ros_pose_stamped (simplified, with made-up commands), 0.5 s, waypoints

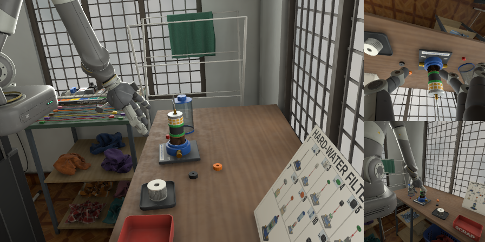R 475 154 1000, 44 14 -89, -30 95 1, 75, tips 0 -51 176, 30 121 160, 0 47 178, -30 124 157. Base. Camera 844 -839 1437, -21 90 -38, 98 19 -8
pose: {position: {x: 0.4746, y: 0.1538, z: 1.0005}, orientation: {x: -0.147, y: 0.960, z: 0.039, w: 0.234}}
gripper: {position: 0.0749}
thumb: {thumb_x: 0.0000, thumb_y: -0.0508, thumb_z: 0.1760}
index: {index_x: 0.0303, index_y: 0.1215, index_z: 0.1599}
middle: {middle_x: 0.0000, middle_y: 0.0474, middle_z: 0.1781}
ring: {ring_x: -0.0303, ring_y: 0.1245, ring_z: 0.1568}
base: {forward: 0.0000, left: 0.0000, turn_left: 0.000}

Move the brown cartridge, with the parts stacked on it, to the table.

pose: {position: {x: 0.5002, y: 0.2043, z: 0.9695}, orientation: {x: -0.204, y: 0.941, z: 0.059, w: 0.264}}
gripper: {position: 0.0748}
thumb: {thumb_x: 0.0000, thumb_y: -0.0501, thumb_z: 0.1760}
index: {index_x: 0.0303, index_y: 0.1252, index_z: 0.1569}
middle: {middle_x: 0.0000, middle_y: 0.0472, middle_z: 0.1781}
ring: {ring_x: -0.0303, ring_y: 0.1254, ring_z: 0.1571}
base: {forward: 0.0001, left: 0.0000, turn_left: 0.000}
